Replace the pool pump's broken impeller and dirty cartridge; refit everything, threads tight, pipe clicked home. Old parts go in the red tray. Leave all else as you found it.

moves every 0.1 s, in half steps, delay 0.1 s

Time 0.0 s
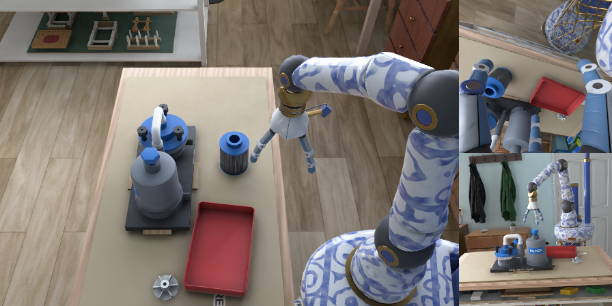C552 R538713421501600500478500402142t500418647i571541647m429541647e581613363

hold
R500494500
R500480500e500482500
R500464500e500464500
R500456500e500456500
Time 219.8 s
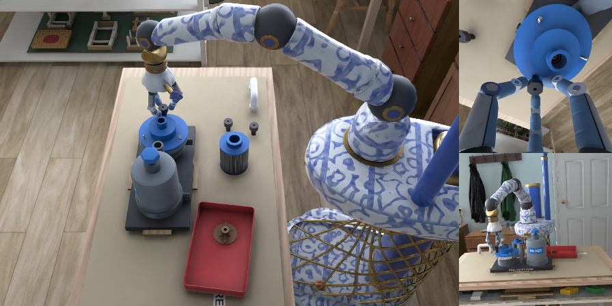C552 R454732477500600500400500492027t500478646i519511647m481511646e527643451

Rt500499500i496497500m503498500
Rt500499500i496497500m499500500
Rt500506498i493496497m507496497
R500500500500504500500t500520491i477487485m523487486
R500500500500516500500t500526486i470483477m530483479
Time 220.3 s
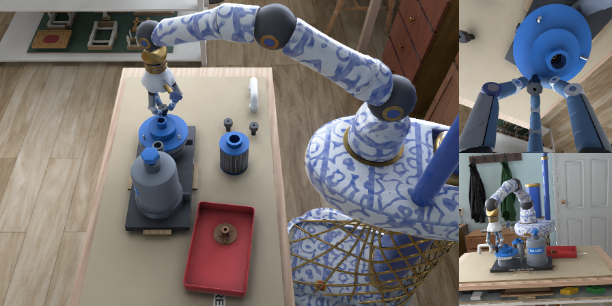C552 R454732477500600500400500492025t500478647i516509647m481510646e527643451

R500498500500528500500t500524487i471484478m529484480
R500498500500542500500m528483480
R500496500500552500500t500523487i470486478
R500496500500556500500i468486477m528481479
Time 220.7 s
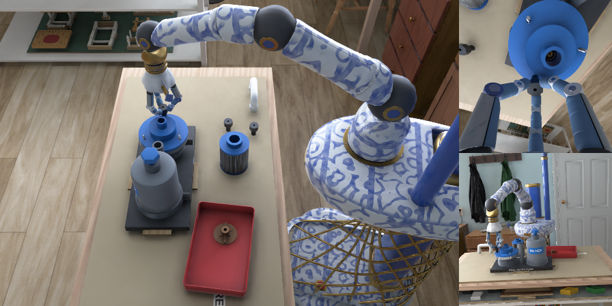C552 R454732477500600500401500513020t500481646i516506646m485511645e527644450

R500498500500556500500t500524486m528480478e496504482
R500496500500556500500t500527483i464485472m531478474
R500496500500556500500t500530481i461484468m533476470
R500496500501556502500t500530480i460484466m534475468
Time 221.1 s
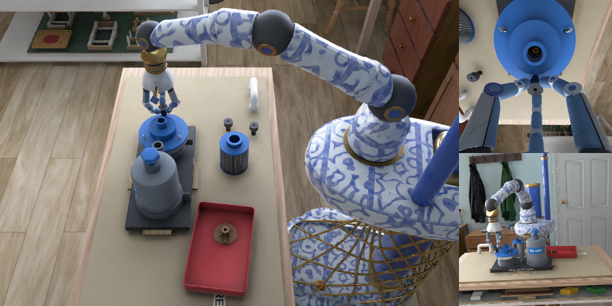C552 R454732477501600500415500553020t500482645i517506646m485512645e526645447

R500496500501556502500i459485466m533474469
R499496498500558500500i458486466
R499496498500556500500
R499496498500542500500i457488466m531472469
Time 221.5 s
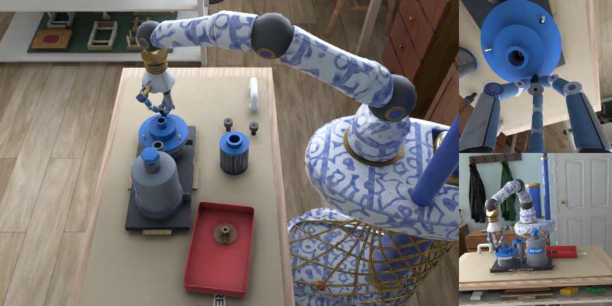C552 R454732477500600500445500583020t500482645i518504646m487513645e526645445

R500496500500528500500
R499496498498520501500t501529482i457490467m529469470
R499496498500518500500
R500500500502494499500t501529482i456491467m528468469
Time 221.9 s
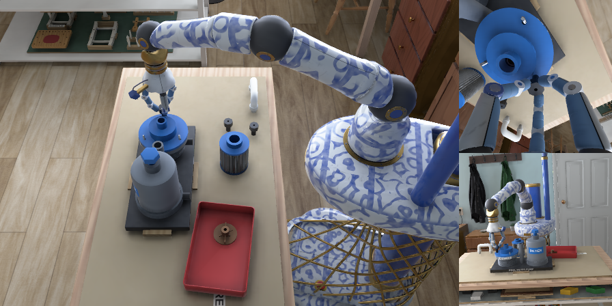C552 R454732477500600500466500594020t500483645i518503646m488514645e525645444

R500500500500486500500t501529482i455492466
hold
hold
Rt501529481i456492466m529468468
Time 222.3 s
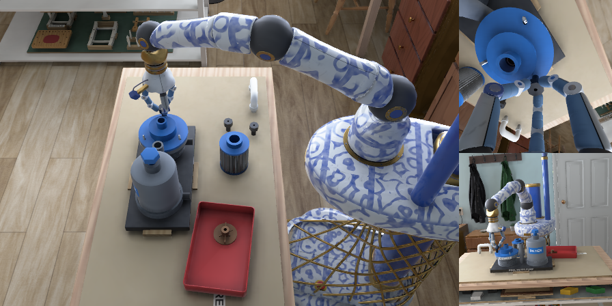C552 R454732477500600500463500593020t500483645i517505646m487513645e525645444

Rt501516492i473495486m518481486
Rt500500501i499500500m501500500
R502500499500504500500t500499500i501500500m499500500
Rt500499500i501501500m499500500
R500498500t500498499m498500499
R500490500t500498500i501502500m498500500
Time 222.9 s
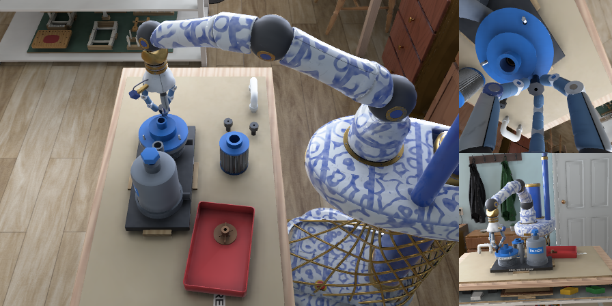C552 R454732477500600500464500593025t500480646i520505646m486515646e525645444

R500480500t500494500i504506500m493500500
R502472499500498500500i505508500m492499501
R509464501500492500500t500496501i503506500m494499501
R520456502500484500500t500498501i501503500
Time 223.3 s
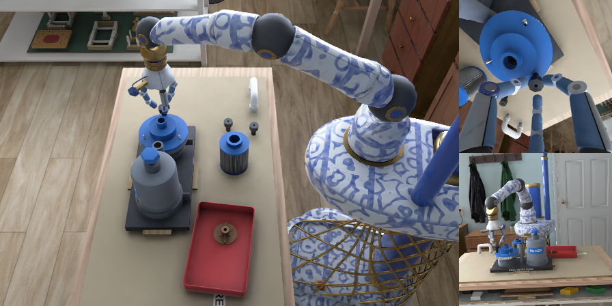C552 R454728477500600500464500593034t500475646i523510646m480515646e526644444

R540464502500466500500
R566486502500444500500i499501500
R585506504499428498500m499499500
R597520506501420497500
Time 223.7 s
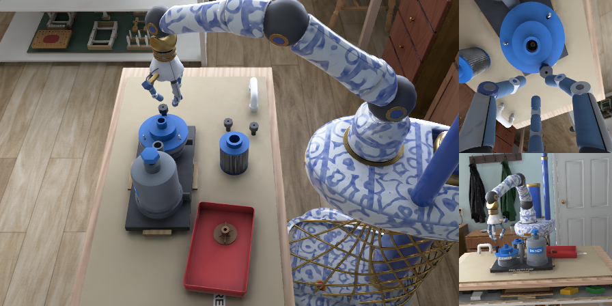C552 R466722478499600500435499576038t500473646i524513646m477514646e536629444

R599530506502416499500
R598536504499414498500
R598538504499412498500
R596538504501412497500
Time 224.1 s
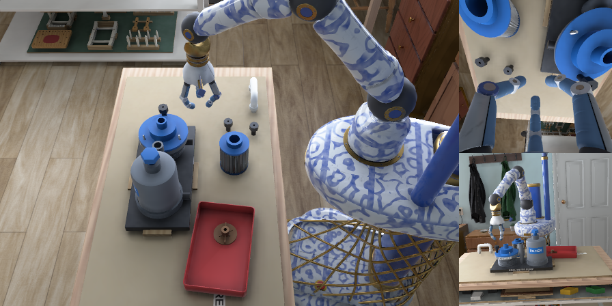C552 R485728479499600500404499530038t500473646i524514646m477513646e545620447

R599538506501414497500
R597538506499416498500
R594540505499414498500
R588542505501416497500
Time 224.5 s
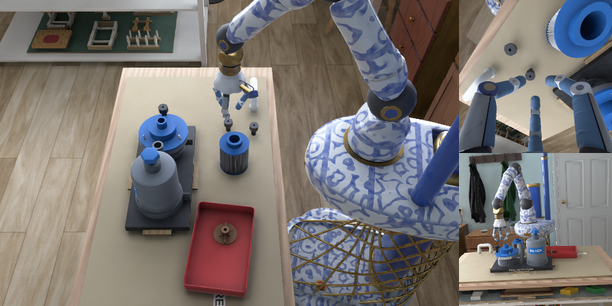C552 R509738481500600500410500457038t500473646i523514646m477513646e557613455

R571540504502430499500
R547536502500450500500
R525524500499468498500
R511510501
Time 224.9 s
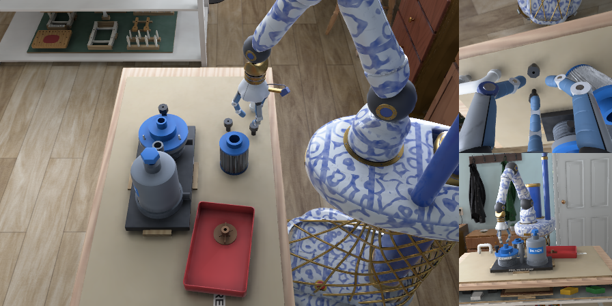C552 R522746481500600500440500420038t500473646i523514646m477513646e560613460

R502502499
hold
hold
hold
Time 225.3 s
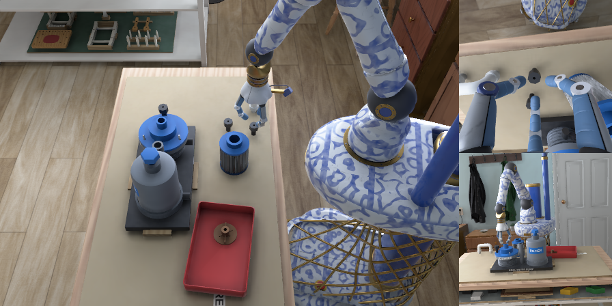C552 R523747481500600500442500419038t500473646i523514646m477513646e559613461

R501520502
R499540503
R499544503
R500536500
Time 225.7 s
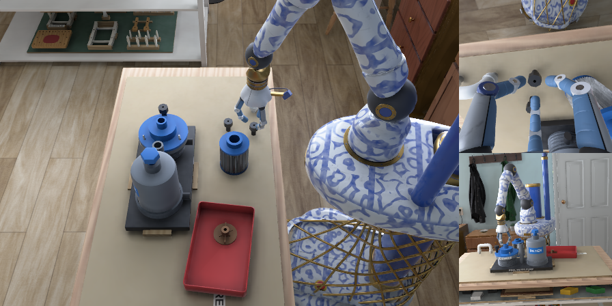C552 R523751481500600500442500419038t500473646i523514646m477513646e556616462

R500520500
R500506500
hold
hold
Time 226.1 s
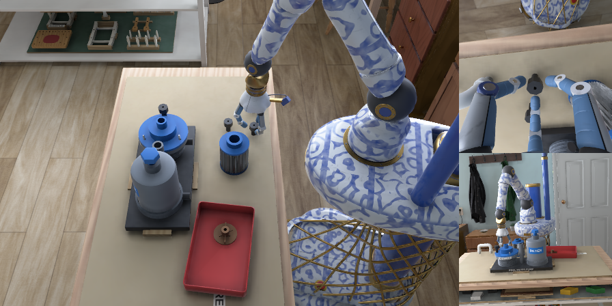C552 R523756481500600500442500419038t500473646i523514646m477513646e553619464

Rt500502500i498499500m502499500
R503500501t500505500i496498500m504498500
Ri496498500
Rt500505500i496497500m504498500
Rt500505500i496497500m504498500
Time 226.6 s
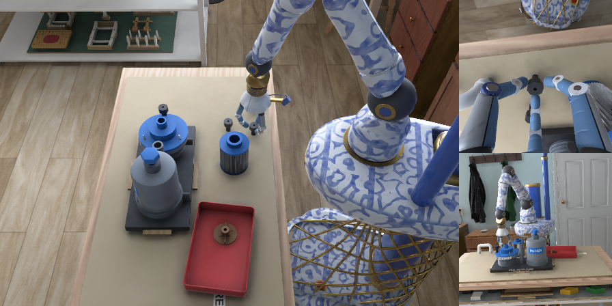C552 R523756482500600500442500419029t500478646i520512646m480511646e553619465

Rt500505500i496497500m504498500
R500500500t500502500i496498500m504498500
R500498500t500505498i493496497m506496497
R497480499500498500500t500510495i486492493m513492493
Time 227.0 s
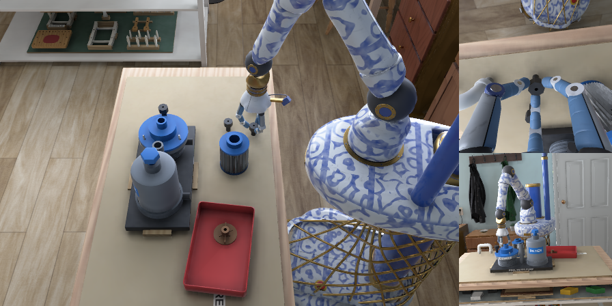C552 R523756482500600500442500419025t500481647i518510647m482510647e553619465

R497460499500494500500t500515492i481489488m519489488
R490442495500476500500m518490490e534470476
R480434490500454500500m518491490e538470475
R460436481500432500500e530478484
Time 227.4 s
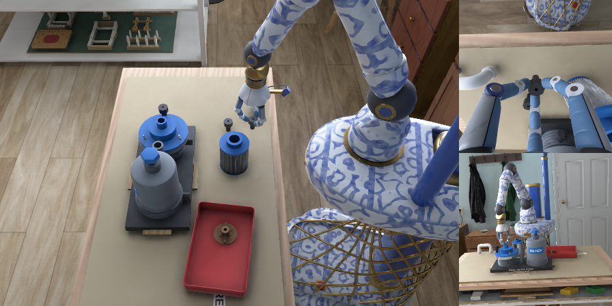C552 R521746481500600500453500412021t500482646i517510646m483509646e558615461

R443440474500416500500e518486490
R433446469500408500500
R428454467500408500500
R426462465500408500500
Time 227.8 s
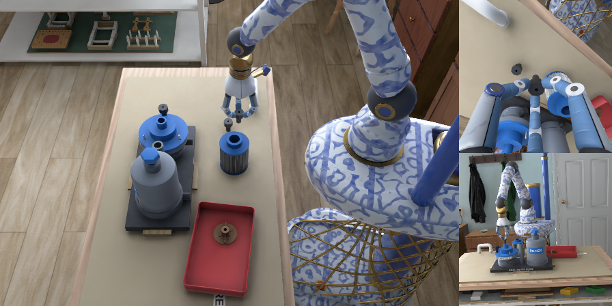C552 R506732474500600500524500403021t500482646i517510646m483509646e562611459

R421468465500408500500
R421470465500408500500
R421470463500408500500
R421472463498408501500
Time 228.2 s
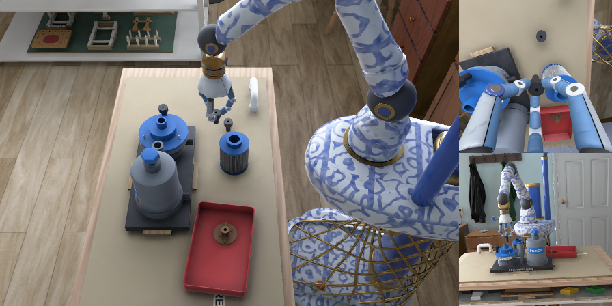C552 R491726467501600501577500436021t500482646i517510646m483509646e558614460

R421474465498410501500
R431478468501418502500
R439486469501430502500i482489490m518492491e466544538
R450494474500440500500e469566573
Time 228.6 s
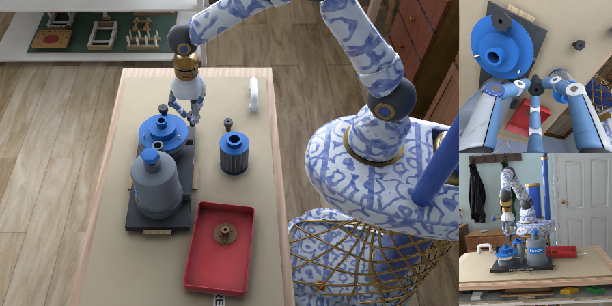C552 R475721458501600501600499496021t500482646i517510646m483509646e549621463

R462502485498454501500e472578581
R474502492499470503500e480564561
R488500495e492530528
hold
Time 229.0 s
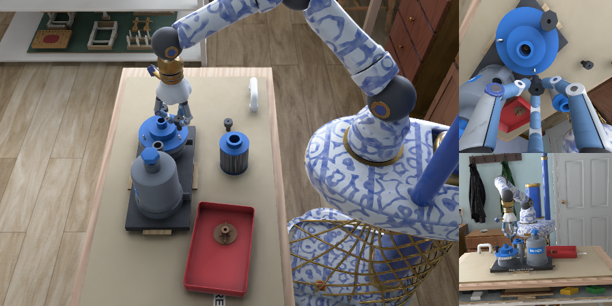C552 R467721455500600500597500526021t500482646i517510646m483509646e542637479

hold
hold
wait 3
R498514501501500497500
R496528499503500497500
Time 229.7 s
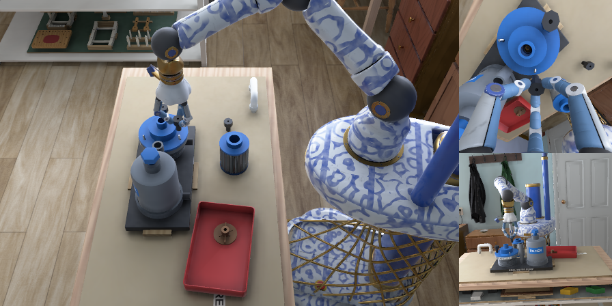C552 R467721455500600500597500526021t500482646i517510646m483509646e542637479

R495534497503500497500
R499530498501500497500
R499518498t500513494i482488489m518493490
hold
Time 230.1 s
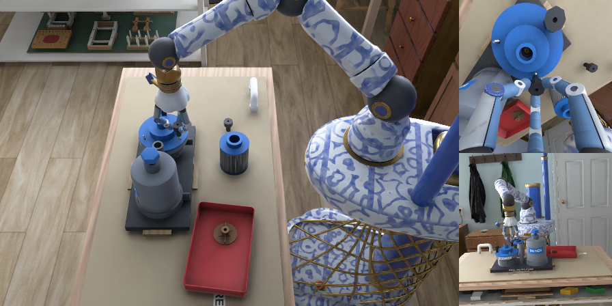C552 R466727455502600502597497526021t500482646i517510646m483509646e539640478

hold
hold
hold
R503504501499502503500i480489488m517492491
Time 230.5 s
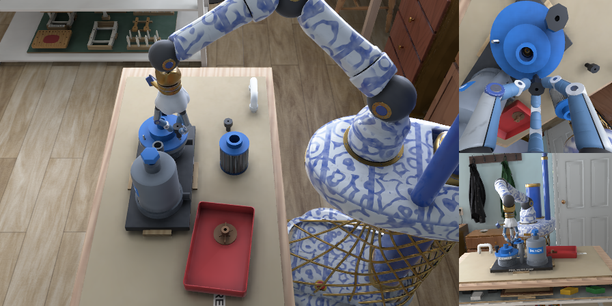C552 R466728455502600502597497526021t500482646i518509646m484510645e539641478

R503510501497502505500
R501514502
R500514500
R500508500
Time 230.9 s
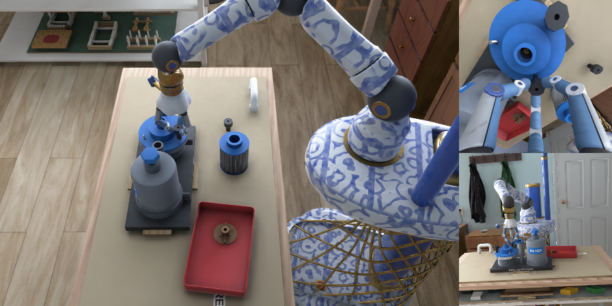C552 R467730455500600500597500525021t500482646i518509646m484510645e540641479

R501502502500506500500t500514493m518491490
R501502502498530501500
R501502502498560501500
R500502500500586500500
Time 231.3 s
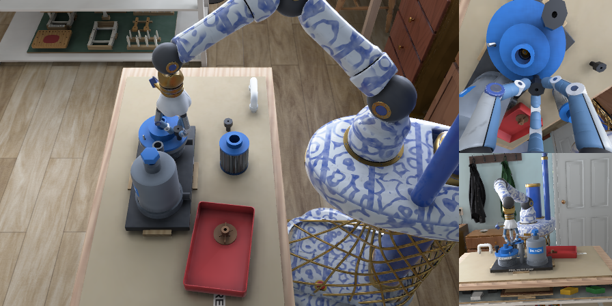C552 R467731455500600500600500509021t500482646i517509646m484509645e540640478

R498502501500606500500
R499502503500614500500
R501502502500614500500e497486478
R500502500500614500500
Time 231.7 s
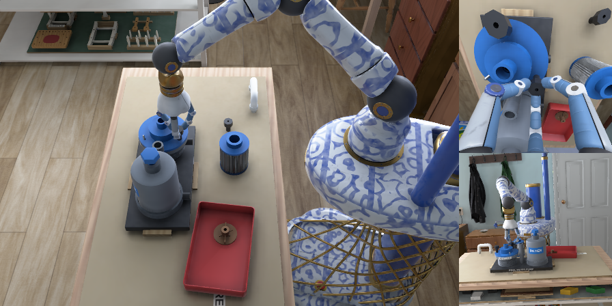C552 R466731455500600500583500445021t500482646i518509646m484510645e539637473

R500502500500614500500
R500502500500614500500
R500502500498614501500
R500502500498612501500
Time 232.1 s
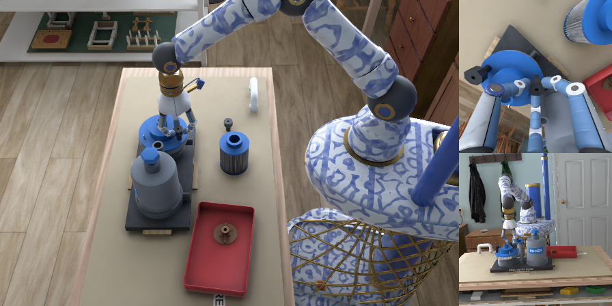C552 R467731455500600500500500400021t500482646i518509646m484510645e539632466

R500500500500612500500
R500500500500614500500
R500500500500614500500i479490489m517491491
R498500501500612500500
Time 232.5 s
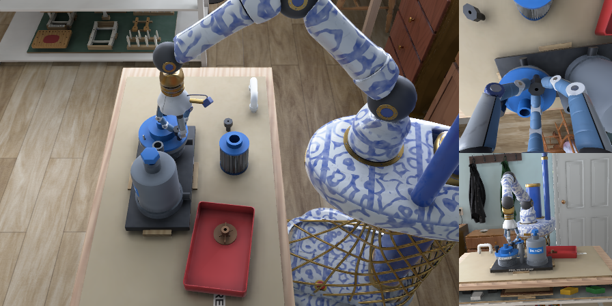C552 R467731456500600500431500427021t500482646i518509646m484510645e539630461

R498502501500612500500
R498500501501614502500
R498500501501614502500
R498500501500612500500
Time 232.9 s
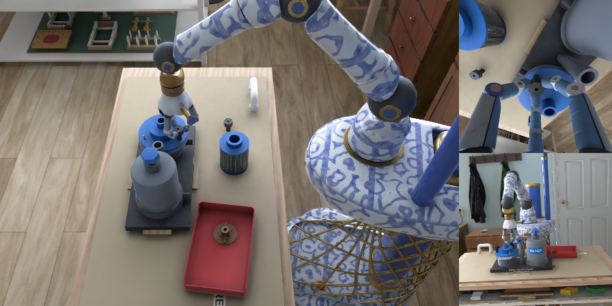C552 R467731455500600500400500505021t500482646i518509646m484509645e538629454

R498500501498612501500
R498500501500614500500e497498478
R498500501500614500500
R498500501500612500500
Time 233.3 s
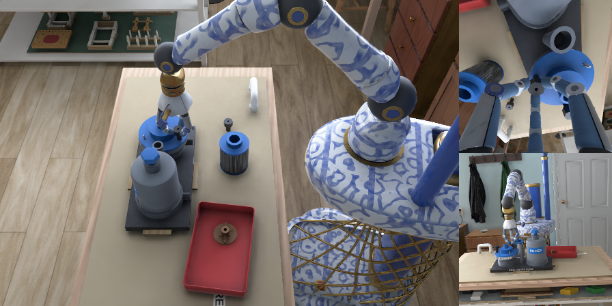C552 R467731455500600500448500585021t500482646i518509646m484509645e538628447

R498500501500614500500
R498500501500612500500
R498500501500612500500
R498500501500612500500
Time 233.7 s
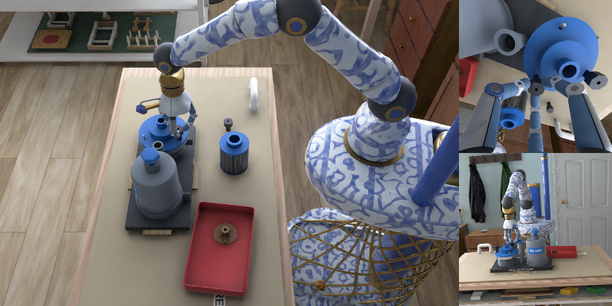C552 R467731455500600500521500598021t500482646i517509646m484509646e537628442

R498500501500614500500
R499500503500614500500
R499500503500614500500
R499500503500614500500
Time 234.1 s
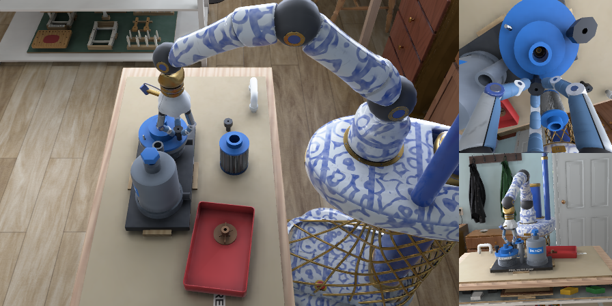C552 R467731455500600500588500548021t500482646i517510646m483509646e536629435

R499502503500610500500
R501502502500590500500e488524451
R503504501499572498500e479552410
R500502500500546500500e480558412
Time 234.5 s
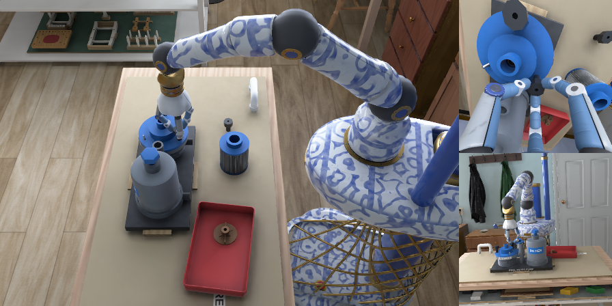C552 R467731456500600500593500465021t500482646i517510646m483509646e533636421

R497500499501518502500
hold
hold
R502500499t501510496i485492493m513494494
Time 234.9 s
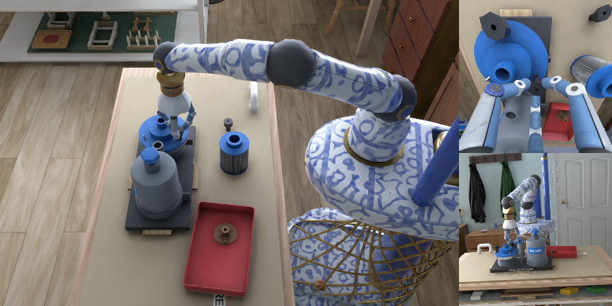C552 R467731456499600500587501451021t500483646i517510646m483510646e532640416

R504500499500496500500t500503499i495498499m504498499
Rt500499500i501500500m500501500
R502500499i501501500m499501500
R502498499t500499499i502501499m499502499
